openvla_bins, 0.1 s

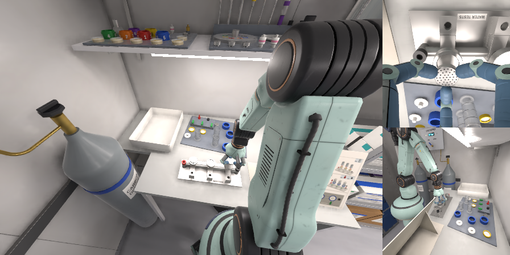R 213 185 688, 0 72 70, -79 -42 44, 29, tips 0 -22 132, 20 11 132, -20 12 132. Base. Camera 724, 0 -72 -69

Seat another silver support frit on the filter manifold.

128 130 129 128 128 128 26 128 128 128 128 128 128 128 128 128 128 128 128
